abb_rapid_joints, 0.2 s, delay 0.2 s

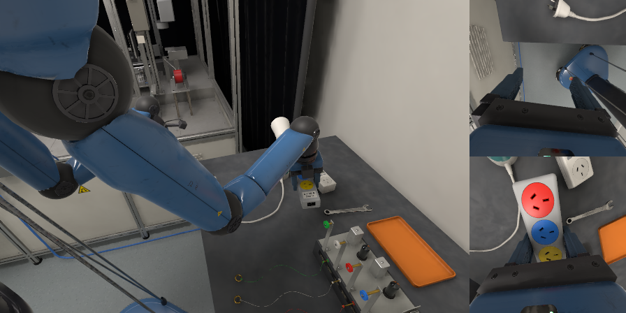R joints 18 20 87 -3 -97 136, 563 -387 130, 15 -11 -98, 42 -89 16, 58. L joints -15 7 107 3 -108 138, 474 102 139, 9 -7 -99, -84 -53 -4, 94. Torso joints 777. Base. Camera -48 -459 695, 70 38 -61, 45 -89 -4
T_ROB_R: MoveAbsJ [18.2,19.8,87.1,-3.2,-96.7,135.8], vmax, fine, tool0;
T_ROB_R: g_MoveTo 58.2;
T_ROB_L: MoveAbsJ [-14.8,7.0,107.0,2.7,-108.1,137.9], vmax, fine, tool0;
T_ROB_L: g_MoveTo 94.0;
Set_torso [777.4];
Set_base [0.0,0.0,0.0];

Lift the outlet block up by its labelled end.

T_ROB_R: MoveAbsJ [13.3,26.0,77.7,-3.3,-93.3,137.1], vmax, fine, tool0;
T_ROB_R: g_MoveTo 48.3;
T_ROB_L: MoveAbsJ [-14.7,7.1,106.9,2.8,-108.1,137.9], vmax, fine, tool0;
Set_base [-24.8,4.8,-3.4];
